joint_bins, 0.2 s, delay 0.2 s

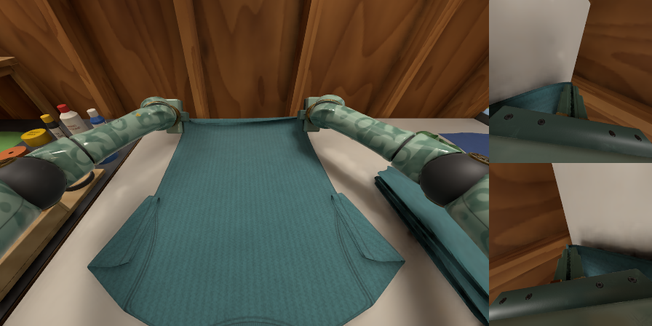R joints 96 25 -79 56 51 -48 -28, 858 -230 867, 85 1 -52, -52 1 -85, 3. L joints 94 27 -77 57 51 -47 -31, 855 238 862, 85 -1 -53, 53 0 85, 3. Torso joints 166. Base. Head 0 43. Camera 232 0 1202, 73 0 -68, 0 -100 0

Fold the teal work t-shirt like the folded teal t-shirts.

131 123 129 116 151 120 111 4 132 123 128 116 150 120 113 7 128 128 128 128 128 128
